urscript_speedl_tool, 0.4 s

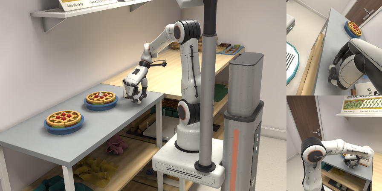R -54 681 1707, 0 100 0, -72 0 -69, 2, tips 24 48 155, 26 80 157, 10 62 94, -14 59 84, -30 57 76. Base. Camera 1564, -1 35 94, 100 4 0

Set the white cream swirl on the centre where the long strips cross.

speedl(in_tool([-0.026, 0.165, -0.056, 0.01, 0.01, 0.51]), a=5)
rq_move(255)
set_thumb([0.000, 0.000, 0.000])
set_index([0.000, 0.000, 0.000])
set_middle([0.000, 0.000, 0.000])
set_ring([0.000, 0.000, 0.000])
set_little([0.000, 0.000, 0.000])
set_base([0.000, 0.000, 0.000])
